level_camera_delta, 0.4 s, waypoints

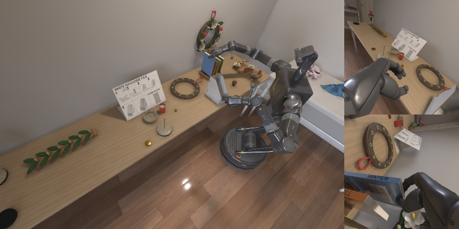R 421 901 1471, -43 70 58, -80 0 -60, 10, tips 16 35 123, 22 60 124, 10 60 124, -10 40 59, -21 40 53. L 438 845 849, -17 62 77, 98 0 22, 24, tips 15 -27 124, 24 -66 126, 7 -67 126, -10 -40 66, -21 -39 59. Base. Camera 1961, 3 78 62, 100 -4 0

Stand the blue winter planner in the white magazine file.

R517404477500500500490t504536480i498481492m495482491r500502497l500501497 L500500500500500500501t500500500i499500500m500500500r500500500l500500500 B500500500
